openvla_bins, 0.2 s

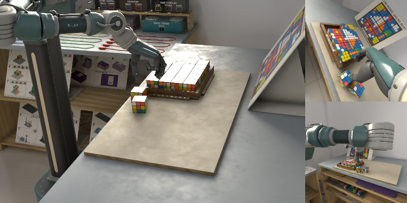R -16 -85 1393, 6 89 46, 96 -18 23, 51, tips 15 14 125, 23 79 126, 7 80 126, -10 40 66, -21 39 59. Base. Camera 657, -6 -89 -46

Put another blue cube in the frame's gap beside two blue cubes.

117 146 101 131 168 149 135 128 128 128 128 128 128 128 128 128 128 128 128 128 128 128 128 128 128
